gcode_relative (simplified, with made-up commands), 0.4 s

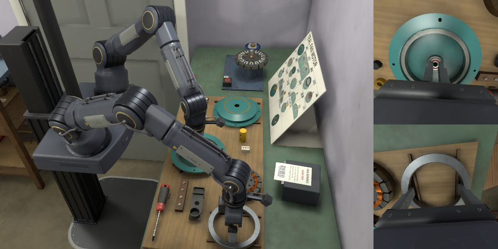R 599 -395 33, 0 1 -100, -1 -100 -1, 104. L 453 -108 36, 1 0 -100, 0 -100 0, 12. Base. Camera 605 -987 958, -15 74 -66, 99 15 -6

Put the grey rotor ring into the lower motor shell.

T1 G91 G1 X0.0 Y-0.2 Z13.5 A0.0 B0.0 C0.0 S110.0
T2 G91 G1 X0.7 Y-0.2 Z11.5
